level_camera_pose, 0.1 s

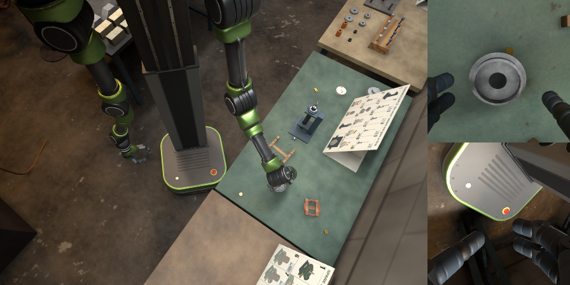R -424 1397 531, 52 84 13, 44 -40 81, 29, tips 0 -24 145, 12 23 147, -12 23 146. L 306 1233 323, 0 100 0, 88 0 48, 93, tips 0 56 146, 12 -55 146, -12 -55 147. Base. Camera 2042, -2 92 40, 100 2 0
R394849383552584513544460581029t500500500i500500500m500500500 L576808331500600500588500548093t500500500i500500500m500500500 B500500500

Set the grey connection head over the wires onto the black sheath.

L576813331500600500588500548094m500499500
